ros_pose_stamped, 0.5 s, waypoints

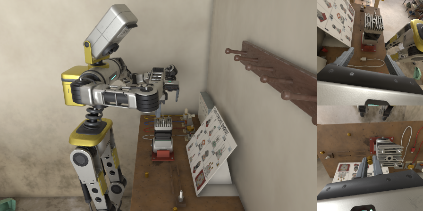R 335 -8 277, 0 -1 -100, -36 93 0, 16. L 353 281 250, -1 -77 -64, -100 1 0, 90. Base. Camera 522 -1214 830, -14 91 -38, 99 15 1
right_pose: {position: {x: 0.3345, y: -0.0075, z: 0.2766}, orientation: {x: 0.183, y: -0.983, z: 0.003, w: 0.003}}
right_gripper: {position: 0.0162}
left_pose: {position: {x: 0.3527, y: 0.2811, z: 0.2503}, orientation: {x: 0.639, y: -0.641, z: 0.298, w: 0.302}}
left_gripper: {position: 0.0901}
base: {forward: 0.0000, left: 0.0000, turn_left: 0.000}

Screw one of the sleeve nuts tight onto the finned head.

right_pose: {position: {x: 0.3861, y: 0.0492, z: 0.2505}, orientation: {x: 0.391, y: -0.920, z: 0.004, w: 0.000}}
right_gripper: {position: 0.0000}
left_pose: {position: {x: 0.3527, y: 0.2812, z: 0.2504}, orientation: {x: 0.639, y: -0.641, z: 0.298, w: 0.302}}
base: {forward: 0.0001, left: 0.0000, turn_left: 0.000}
